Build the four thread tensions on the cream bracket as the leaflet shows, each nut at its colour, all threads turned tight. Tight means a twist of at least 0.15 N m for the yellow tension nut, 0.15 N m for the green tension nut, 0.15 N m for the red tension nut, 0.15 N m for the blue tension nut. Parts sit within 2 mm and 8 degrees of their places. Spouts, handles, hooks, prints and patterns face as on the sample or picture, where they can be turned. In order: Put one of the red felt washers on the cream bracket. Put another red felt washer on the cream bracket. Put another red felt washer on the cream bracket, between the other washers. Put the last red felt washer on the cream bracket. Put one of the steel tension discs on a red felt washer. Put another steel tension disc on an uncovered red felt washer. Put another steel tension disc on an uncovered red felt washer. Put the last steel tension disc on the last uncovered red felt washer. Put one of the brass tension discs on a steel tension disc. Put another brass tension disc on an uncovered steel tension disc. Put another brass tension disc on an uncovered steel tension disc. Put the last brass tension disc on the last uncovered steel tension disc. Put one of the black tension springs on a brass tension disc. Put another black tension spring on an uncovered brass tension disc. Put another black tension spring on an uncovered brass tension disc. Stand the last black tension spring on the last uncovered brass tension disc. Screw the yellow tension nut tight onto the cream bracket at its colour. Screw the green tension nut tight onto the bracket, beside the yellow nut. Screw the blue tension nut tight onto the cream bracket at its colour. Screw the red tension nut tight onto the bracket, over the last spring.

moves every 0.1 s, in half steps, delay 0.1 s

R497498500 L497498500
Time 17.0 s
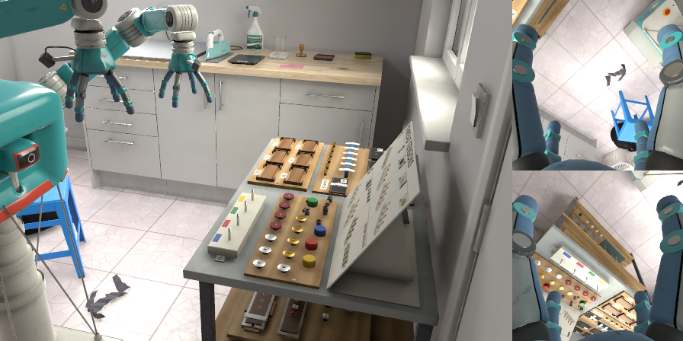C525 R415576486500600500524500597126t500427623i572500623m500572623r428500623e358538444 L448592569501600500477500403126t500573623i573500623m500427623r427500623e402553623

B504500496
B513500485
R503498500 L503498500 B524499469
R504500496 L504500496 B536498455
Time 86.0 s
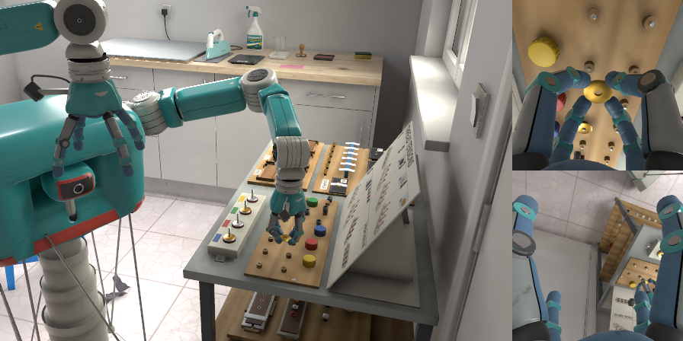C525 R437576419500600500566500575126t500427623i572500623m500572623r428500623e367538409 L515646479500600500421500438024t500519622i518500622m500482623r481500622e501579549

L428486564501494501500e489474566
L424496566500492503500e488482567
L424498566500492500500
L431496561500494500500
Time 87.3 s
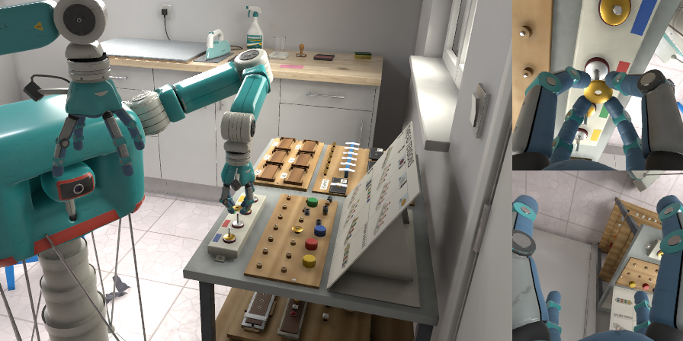C525 R437576419500600500566500575126t500427623i572500623m500572623r428500623e367538409 L489644503500600500429500430024t500519622i518500622m500482623r481500622e496573572

L501514501
L501516501
L499516501
L499518501
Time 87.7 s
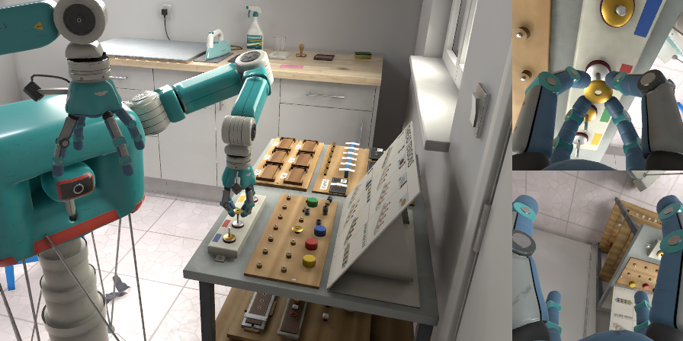C525 R437576419500600500566500575126t500427623i572500623m500572623r428500623e367538409 L489648503500600500429500430024t500519622i518500622m500482623r481500622e497575571

L499520501
L499522501
L499520501
L497510500
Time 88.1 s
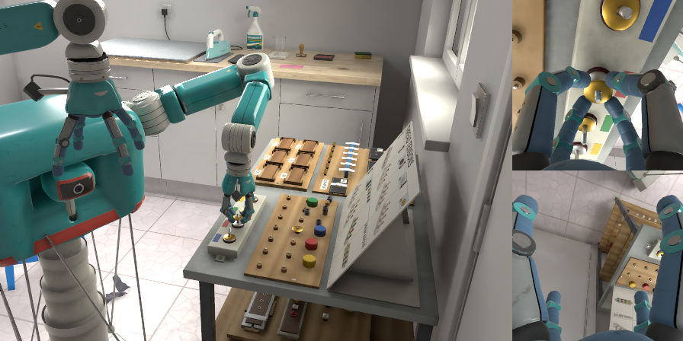C525 R437576419500600500566500575126t500427623i572500623m500572623r428500623e367538409 L489653503500600500429500430024t500519622i518500622m500482623r481500622e498577570

hold
L499498501
Lt500498500r502501500
Lr502501500
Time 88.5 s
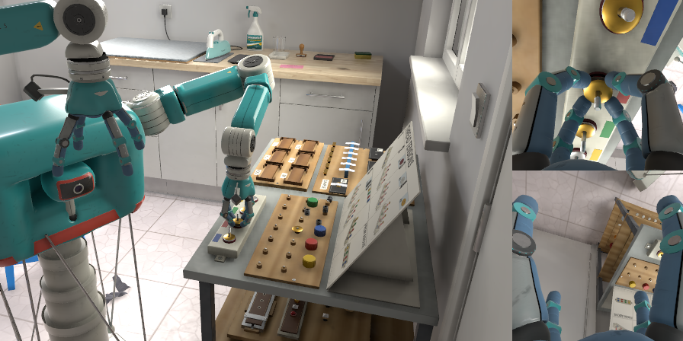C525 R437576419500600500566500575126t500427623i572500623m500572623r428500623e367538409 L489654503500600500429500430024t500519622i518500622m500482623r481500622e498577570

Lr502501500
Lt500499499i498500499m500502499r501500499
Lt500500499i501500500m500501500r500500499
L500494500t500502500i502500500m500498500r499500500
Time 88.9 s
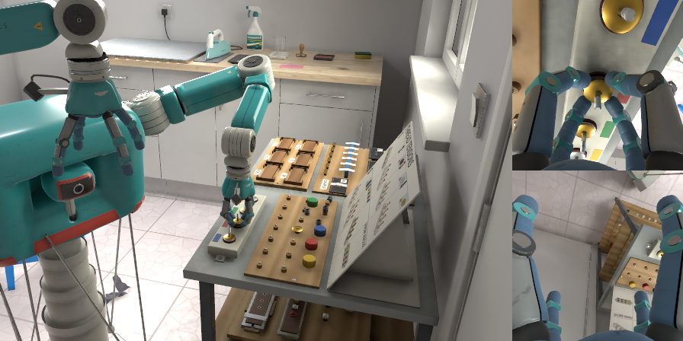C525 R437576419500600500566500575126t500427623i572500623m500572623r428500623e367538409 L489654503500600500429500430025t500519622i519500622m500481623r480500622e498577570

L500486500t500503500i503500500m500497500r497500500
L500474500t500504500i504500500m500496500r496500500
L501460501t500504500i505500500m500494500r496500500
L524458500t500503500i505500500e492482509
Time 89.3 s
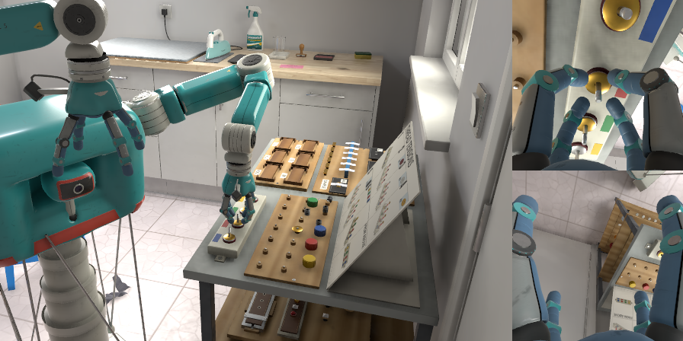C525 R437576419500600500566500575126t500427623i572500623m500572623r428500623e367538409 L489649503500600500429500430032t500523622i522500622m500478623r477500622e497575571

L558466499t500502501r497500501
L585482499t500502501i502500501
L598500499
L600510499
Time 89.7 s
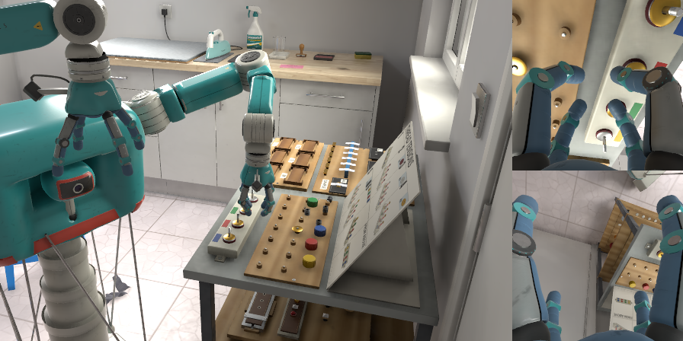C525 R437576419500600500566500575126t500427623i572500623m500572623r428500623e367538408 L506645502500600500429500430038t500526623i526500623m500474623r474500623e497575572

L600514499
L588524499
L565542500
L538550500e509516478
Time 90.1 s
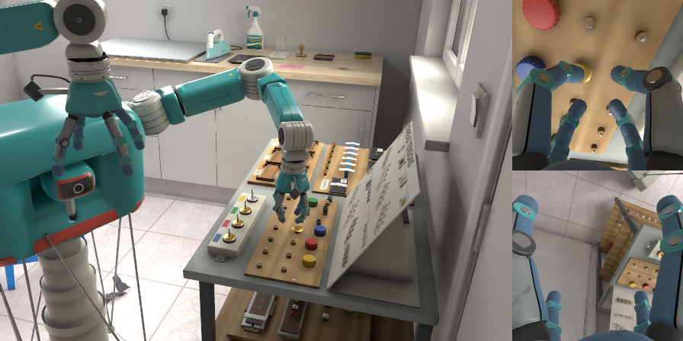C525 R437576419500600500566500575126t500427623i572500623m500572623r428500623e367538408 L525651502500600500429500430038t500526623i526500623m500474623r474500623e500580567

L516542501e505512488
L501522501
L499508501
hold
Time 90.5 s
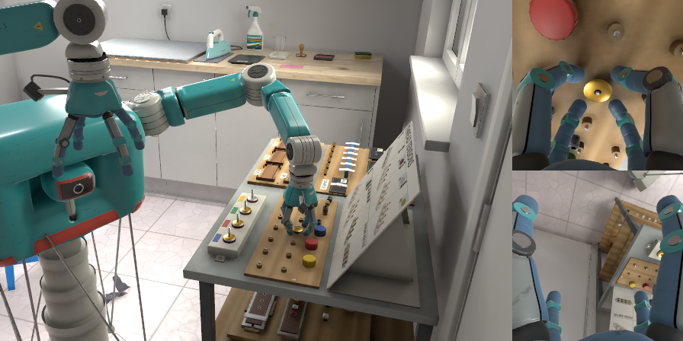C525 R437576419500600500566500575126t500427623i572500623m500572623r428500623e367538409 L527658502500600500429500430038t500526623i526500623m500474623r474500623e500582565

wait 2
Lt500494500i494500500m500504500r505500500
hold
Lt500494500i494500500r505500500
Lt500495500i495500500m500504501r505500500
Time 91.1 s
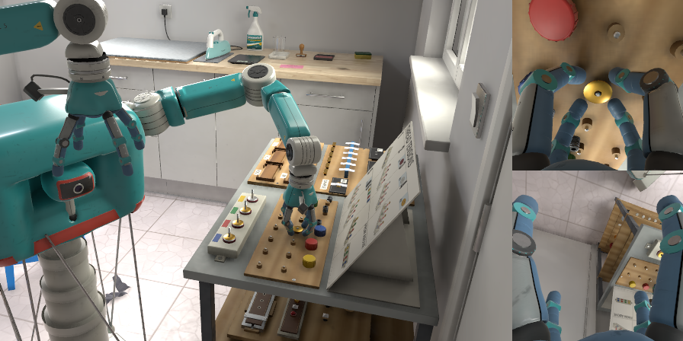C525 R437576419500600500566500575126t500427623i572500623m500572623r428500623e367538409 L527658502500600500429500430031t500521623i522500624m500477623r478500623e501582565

Lm500504501r505500500
L499496501m500505500
L499488501t500496498i494500498m500504498r505500498
L499478501i494500497
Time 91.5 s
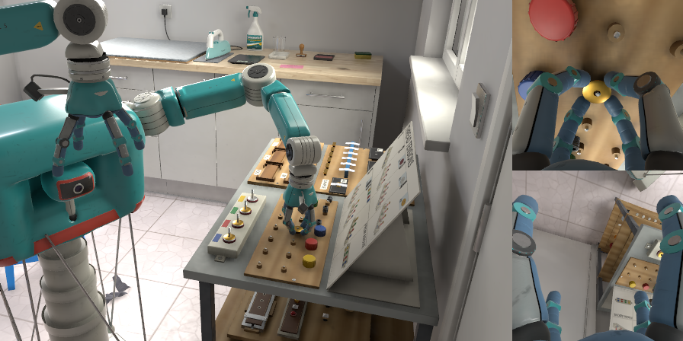C525 R437576419500600500566500575126t500427623i572500623m500572623r428500623e367538409 L527658502500600500429500430024t500518624i519500624m500480624r481500624e500582565

L496464502t500497498i495500497m500502498r503500498
L492452506t500498499i496500498
L476446529i495500498m500504498r504500498
L456448552t500497499r505500498
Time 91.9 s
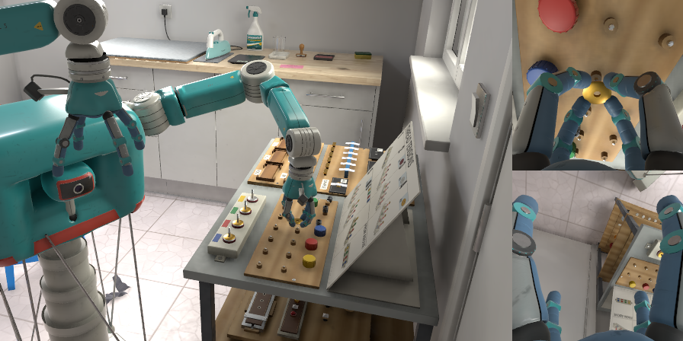C525 R437576419500600500566500575126t500427623i572500623m500572623r428500623e367538409 L526650503500600500429500430023t500517623i518500623m500480623r481500623e498578570

L440466569
L432486578m500503499
L432496581
L430498580
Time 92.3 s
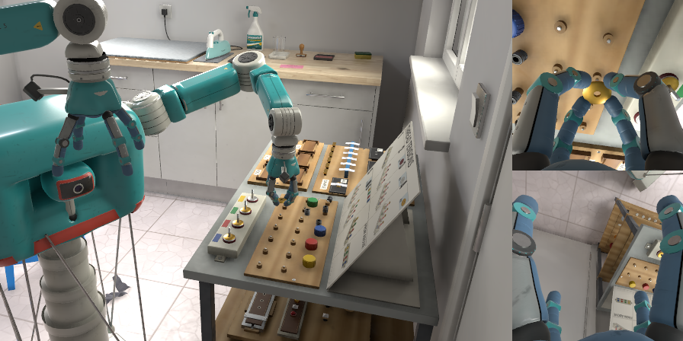C525 R437576419500600500566500575126t500427623i572500623m500572623r428500623e367538409 L513644519501600500429500430023t500517623i518500623m500481622r481500623e490577588

L436496574
L444496565
L458498549
L472498531
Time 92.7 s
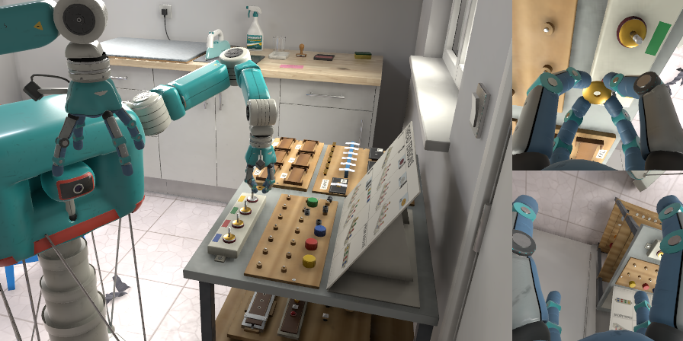C525 R437576419500600500566500575126t500427623i572500623m500572623r428500623e367538409 L500644534501600500429501430023t500517623i518500623m500481622r481500623e479577603

L487498515
hold
hold
hold
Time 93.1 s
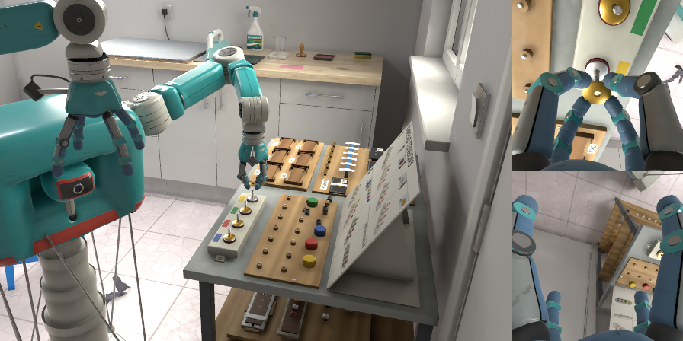C525 R437576419500600500566500575126t500427623i572500623m500572623r428500623e367538409 L498644537500600500429500430023t500517623i518500623m500481622r481500623e478578605

L499496501
L499502501
L497510500
L499516499
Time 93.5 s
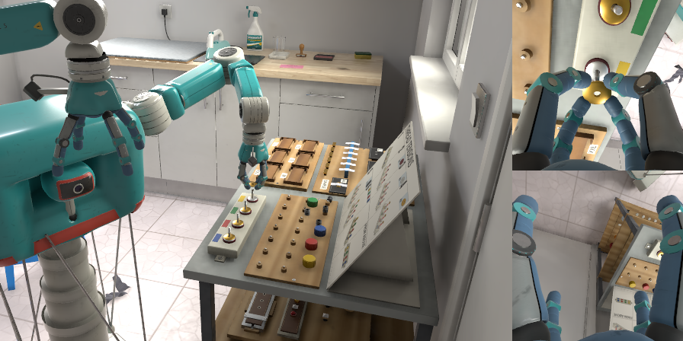C525 R437576419500600500566500575126t500427623i572500623m500572623r428500623e367538409 L497646537500600500429500430023t500517623i518500623m500481622r481500623e478578604

L500516500
L499516501
L499520501
L499522501
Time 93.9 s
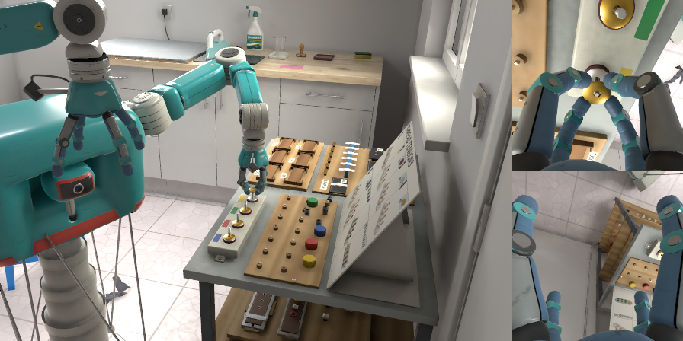C525 R437576419500600500566500575126t500427623i572500623m500572623r428500623e367538409 L498650537500600500429501430023t500517623i518500623m500481622r481500623e479578604

L499520501
L499514501
L499506499
hold
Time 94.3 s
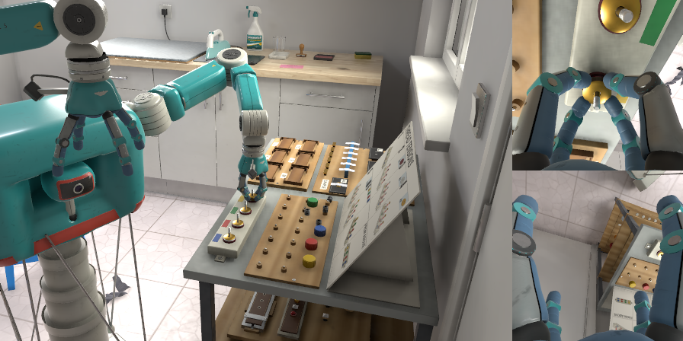C525 R437576419500600500566500575126t500427623i572500623m500572623r428500623e367538409 L498654537500600500429500430023t500517623i518500623m500480622r481500623e480579603

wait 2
Lt500498499i498500499m500501500r503500499
L499496501t500499500i499500500m500501500r501500500
L499490501t500502500i502500500m500498500r498500500
L499482501t500503500i503500500m500497500r497500500
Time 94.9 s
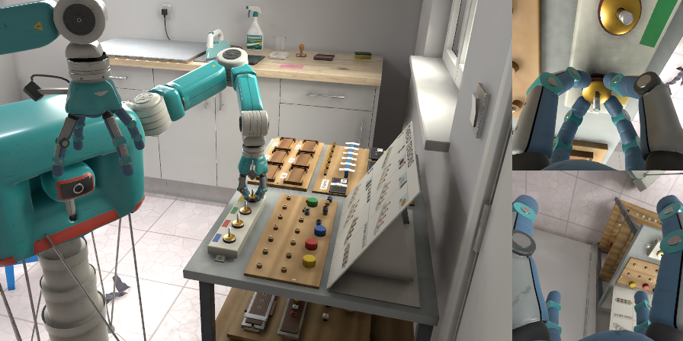C525 R437576419500600500566500575126t500427623i572500623m500572623r428500623e367538409 L498654537500600500429501430024t500517623i518500623m500480623r481500623e480578603

L500468500500494500500t500504500i504500500m500496500r496500500
L508456497500488500500t500505500i504500500m500497500r496500500
L539458490500486500500m500499500
L570468480500486500500i502500500
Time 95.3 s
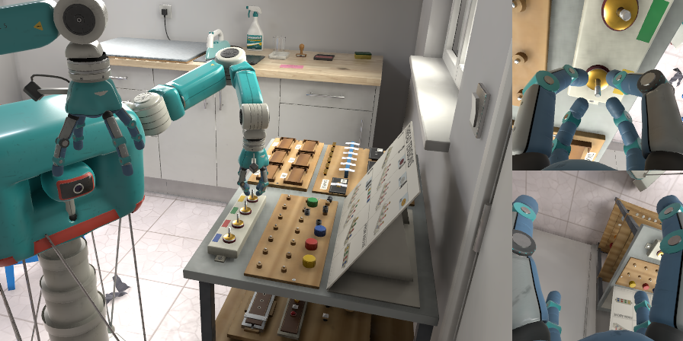C525 R437576419500600500566500575126t500427623i572500623m500572623r428500623e367538409 L499647536500600500433500426032t500522623i522500623m500476623r477500623e480578603

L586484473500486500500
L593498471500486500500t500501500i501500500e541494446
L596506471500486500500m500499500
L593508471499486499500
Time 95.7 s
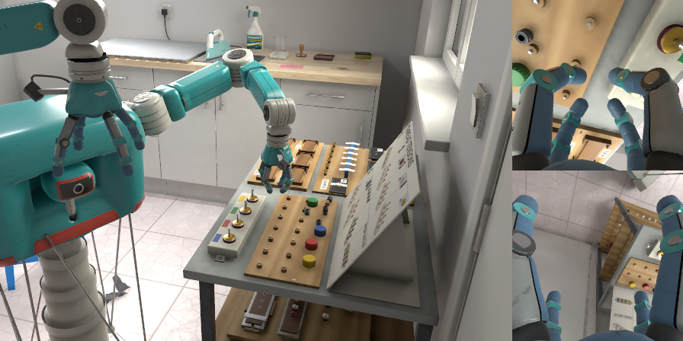C525 R437576419500600500566500575126t500427623i572500623m500572623r428500623e367538409 L519644530499600500441500419034t500524623i524500623m500477623r476500623e488577591

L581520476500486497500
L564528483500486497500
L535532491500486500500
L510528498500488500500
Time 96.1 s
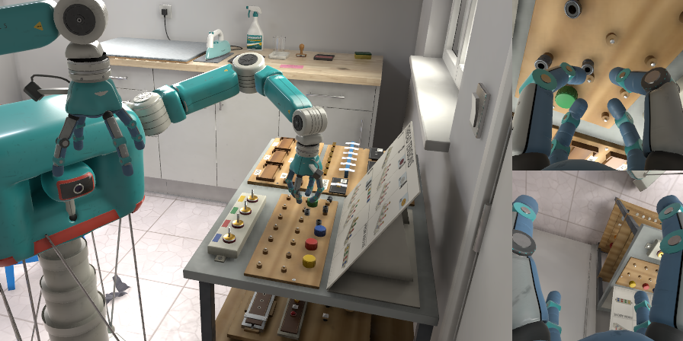C525 R437576419500600500566500575126t500427623i572500623m500572623r428500623e367538409 L535650525500600500450500413035t500524623i524500623m500476623r476500623e495580582

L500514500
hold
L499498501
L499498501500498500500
